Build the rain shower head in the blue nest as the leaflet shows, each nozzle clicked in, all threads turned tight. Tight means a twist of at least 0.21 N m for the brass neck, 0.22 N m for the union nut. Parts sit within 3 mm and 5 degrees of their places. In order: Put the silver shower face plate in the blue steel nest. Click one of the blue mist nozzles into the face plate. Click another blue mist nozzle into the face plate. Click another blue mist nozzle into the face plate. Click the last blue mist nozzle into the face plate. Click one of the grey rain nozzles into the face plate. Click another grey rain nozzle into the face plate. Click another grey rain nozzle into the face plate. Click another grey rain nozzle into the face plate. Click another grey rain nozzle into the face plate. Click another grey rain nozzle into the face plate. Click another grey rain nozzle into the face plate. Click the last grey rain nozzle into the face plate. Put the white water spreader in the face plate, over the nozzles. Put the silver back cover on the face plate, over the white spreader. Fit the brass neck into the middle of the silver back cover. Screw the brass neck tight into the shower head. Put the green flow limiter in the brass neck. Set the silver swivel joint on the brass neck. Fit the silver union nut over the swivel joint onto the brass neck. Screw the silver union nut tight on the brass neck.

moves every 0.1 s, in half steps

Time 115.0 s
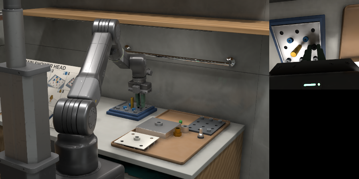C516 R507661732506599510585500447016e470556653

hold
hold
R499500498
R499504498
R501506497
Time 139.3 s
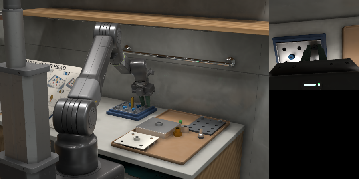C516 R514664744516595527585500448022e471560656

R501490497
R503478497
R515468489
R533468479
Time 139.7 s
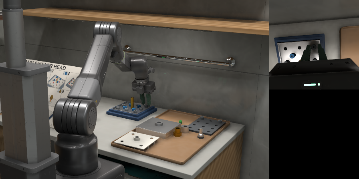C516 R515660743516595526585500448022e471558654

R555476470500500500506
R576482459
R590492451
R593498449498500501500
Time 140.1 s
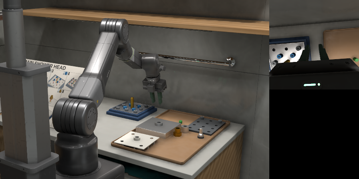C516 R530657735516595526585500448028e479555650

R593500449496500502500
R593502449496500502500
R593506447496502502500
R593506447496502502500
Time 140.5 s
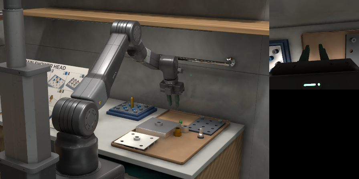C516 R548657726515596524585500448028e491557646

R593508449496500502500
R593506449
R588508451496500502500
R579508455
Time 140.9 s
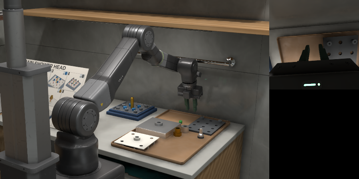C516 R570660714513597522585500447028e503561643

R563508464498500501500
R542506476
R521502489
R507502495
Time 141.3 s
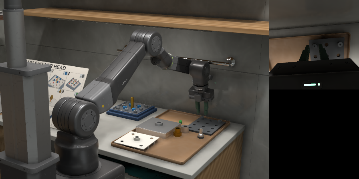C516 R580661709513597521585500447028e509565641

hold
hold
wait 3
R496498500
hold
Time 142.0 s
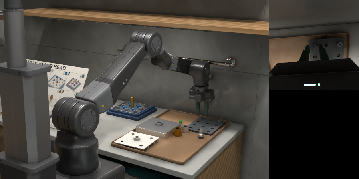C516 R580662709513597521585500447028e509565641

hold
hold
R499508498
R499516498
R497522499
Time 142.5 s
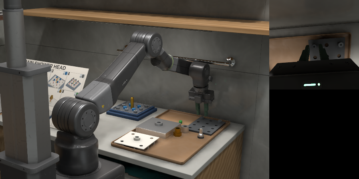C516 R580664709513597521585500447028e509566641

R497520499
R497512499
R499504498
hold
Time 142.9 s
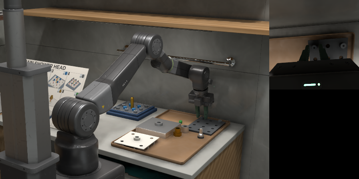C516 R580667709513597521585500447028e510568642

R499498498500500500472
hold
hold
hold
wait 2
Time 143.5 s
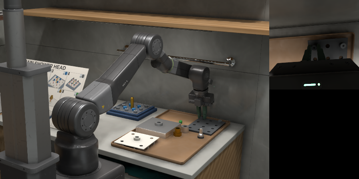C516 R580667709513597521585500447017e510568642

R497492499
R497482499
R492476501
R483476507
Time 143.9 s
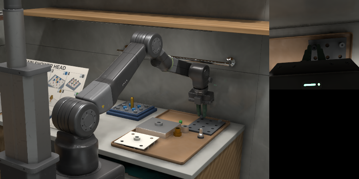C516 R580664709513597521585500447016e509566641

R464478518
R443480529500502500500
R423480539500504500500
R415480545500504500500
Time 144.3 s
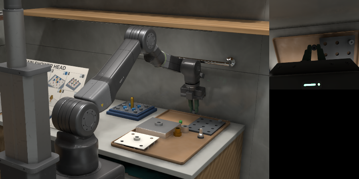C516 R569660715513597521584500446016e502562643

R409484548500506500500
R408484548500506500500
R408484548500508500500
R407486547500510500500
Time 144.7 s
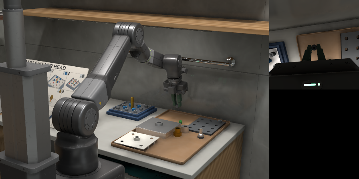C516 R552657724514597520582500443016e490558648

R409486548500510500500
R409486548500510500500
R409490548501512502500
R408492548501512502500
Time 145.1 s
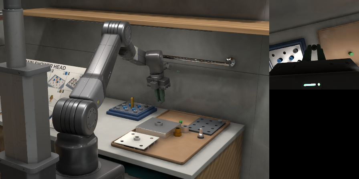C516 R529654736516597518576500435016e479558652

R407496547500510500500
R407500547500508500500
R414510543500506500500
R427522538500506500500
